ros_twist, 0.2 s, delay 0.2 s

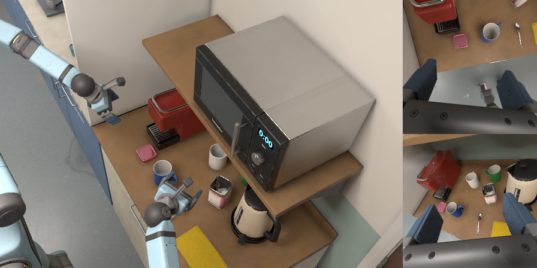R 604 -156 431, 78 48 -40, 45 -87 -18, 94. L 553 268 404, 50 -10 -86, -35 -93 -9, 94. Camera 211 -802 1658, 35 51 -78, 86 -51 5

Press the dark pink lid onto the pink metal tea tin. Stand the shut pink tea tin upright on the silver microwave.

right_twist: {linear: {x: 0.079, y: 0.030, z: -0.217}, angular: {x: -0.07, y: -0.11, z: 0.00}}
right_gripper: {position: 0.094}
left_twist: {linear: {x: 0.056, y: 0.021, z: -0.228}, angular: {x: -0.07, y: -0.08, z: 0.23}}
left_gripper: {position: 0.094}
